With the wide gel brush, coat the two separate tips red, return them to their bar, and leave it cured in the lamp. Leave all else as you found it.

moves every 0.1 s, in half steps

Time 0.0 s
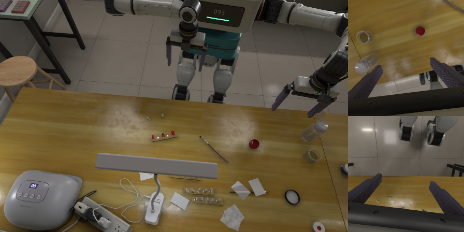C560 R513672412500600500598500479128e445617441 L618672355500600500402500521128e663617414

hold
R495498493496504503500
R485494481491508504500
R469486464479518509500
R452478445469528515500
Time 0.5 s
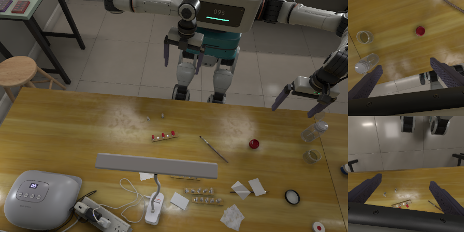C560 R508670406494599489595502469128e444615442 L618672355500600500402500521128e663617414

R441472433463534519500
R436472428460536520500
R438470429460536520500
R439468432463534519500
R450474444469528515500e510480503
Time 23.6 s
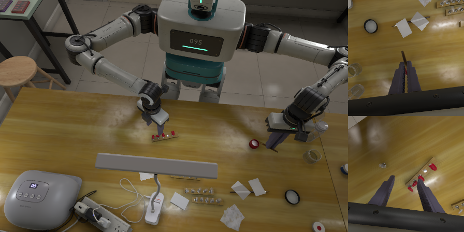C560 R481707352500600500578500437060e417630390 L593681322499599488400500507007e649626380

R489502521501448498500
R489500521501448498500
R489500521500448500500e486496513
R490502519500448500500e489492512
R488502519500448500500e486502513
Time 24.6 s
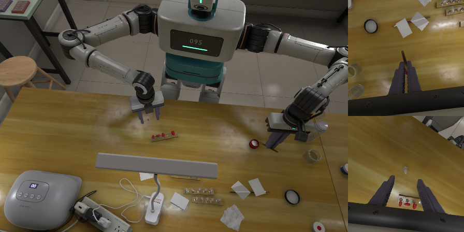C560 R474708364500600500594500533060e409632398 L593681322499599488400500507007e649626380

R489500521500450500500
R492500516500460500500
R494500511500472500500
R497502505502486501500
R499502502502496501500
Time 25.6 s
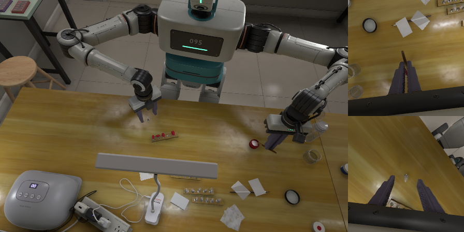C560 R472711368500600500582500557060e406634402 L593685323499599488400500507007e649627380

R497538505 L499536506
R496536503500502500500e497510501 L500534509
R499528502 L501530512
R500520500 L501526512
R500514500 L502520510
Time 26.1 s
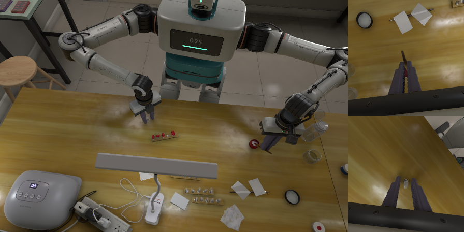C560 R472719369500600501583500556028e406637401 L593693325499599488400500507007e651630382

R500508500
R500502500
L500500500
R500502500500500500482
hold
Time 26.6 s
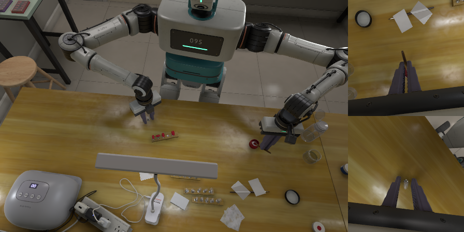C560 R472719369500600500583500556028e406637401 L593694326499599488400500507007e651630382

hold
hold
hold
hold
L501498498
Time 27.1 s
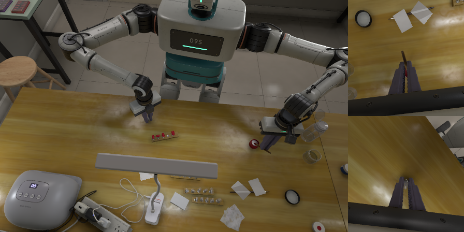C560 R472719368500600500583500556012e406637401 L593694326499599488400500507007e651630382

L499490493
L498478490
L496466486
L487464486502498501500
L460478495505492503500
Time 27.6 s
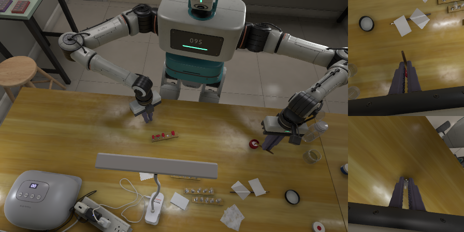C560 R472719369500600500583500556012e406637401 L591687323498599490400499506007e649628380

L431494507509488505500e463476458
L408504515512484507500e454472451
L396504518515480510500e445476446
L390506519518480509500
L389506518516480508500
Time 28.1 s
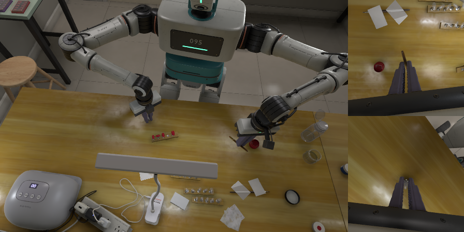C560 R472719369500600500583500556012e406638401 L564688328493600503401494488007e635621366

L390506519516480508500
L390506519516480508500e431494455
L390506519516482508500e427492459
L390506519517482507500e425498463
L390508519517480507500e421506465
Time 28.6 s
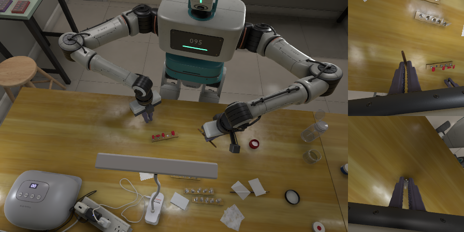C560 R472719369500600500583500556012e406638401 L534690334486598517405492469007e614620353

L390510519517480507500e421510470
L392512520518480505500e416512474
L391514517518482505500e415520478
L393518518518482505500e414524482
L396520518519482503500e415526489
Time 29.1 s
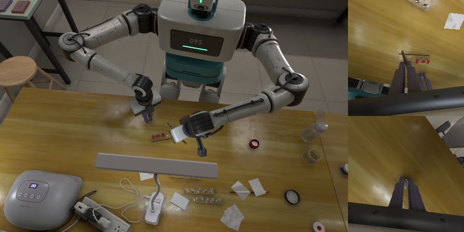C560 R472719369500600500583500556012e406637401 L504694339479593531413497451007e590624347

L406520516514484503500e421526495
L422522515512486502500e439528500
L450520517e463518501
L476516516
L492508511
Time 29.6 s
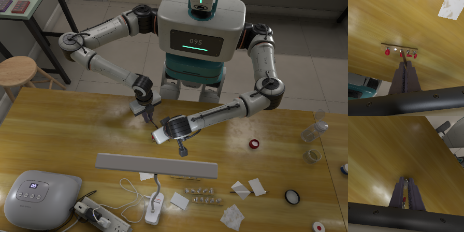C560 R472719369500600500583500556012e406638401 L489699344476590536417500444007e575630347

L498502504
L501500498
L501500498502500501500
hold
L500500500
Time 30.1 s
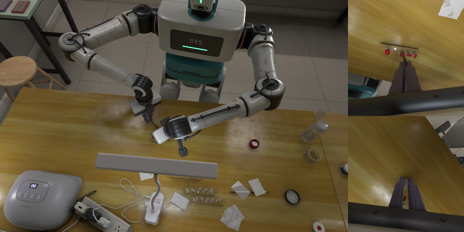C560 R472719369500600500583500556012e406638401 L489699344475590537417500444007e575630346

L495500506496500498500
L490502515495500497500
L484502521495500497500
L482504525496500495500
L486506518496500495500
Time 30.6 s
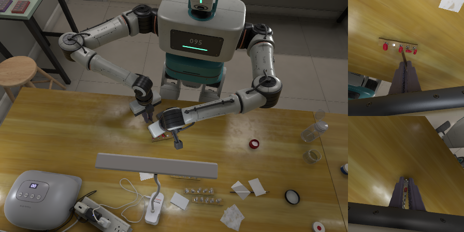C560 R472719369500600500583500556012e406638401 L485699349478592533417500444007e572628347

L493508510
L496506507
L496504507
L495504506
L495504504
